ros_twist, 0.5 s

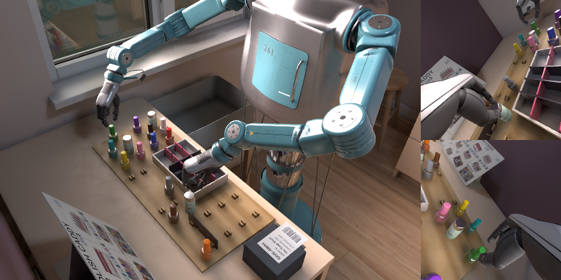R 536 -369 105, 5 2 -100, 92 39 5, 17, tips 15 24 125, 15 69 126, 7 43 74. L 491 57 101, 8 -5 -100, -88 47 -10, 7, tips 15 -31 124, 15 -63 126, 6 -43 74. Base. Camera 947 677 922, -49 -59 -64, -78 63 1

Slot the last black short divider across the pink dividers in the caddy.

right_twist: {linear: {x: 0.000, y: 0.000, z: 0.000}, angular: {x: 0.00, y: 0.00, z: 0.00}}
right_gripper: {position: 0.016}
right_thumb: {thumb_x: 0.000, thumb_y: 0.000, thumb_z: 0.000}
right_index: {index_x: 0.000, index_y: 0.000, index_z: 0.000}
right_middle: {middle_x: 0.000, middle_y: 0.000, middle_z: 0.000}
left_twist: {linear: {x: 0.080, y: 0.164, z: -0.019}, angular: {x: 0.01, y: 0.01, z: 1.02}}
left_gripper: {position: 0.007}
left_thumb: {thumb_x: 0.000, thumb_y: 0.000, thumb_z: 0.000}
left_index: {index_x: 0.000, index_y: 0.000, index_z: 0.000}
left_middle: {middle_x: 0.000, middle_y: 0.000, middle_z: 0.000}
cmd_vel: {linear: {x: 0.000, y: 0.000}, angular: {z: 0.000}}
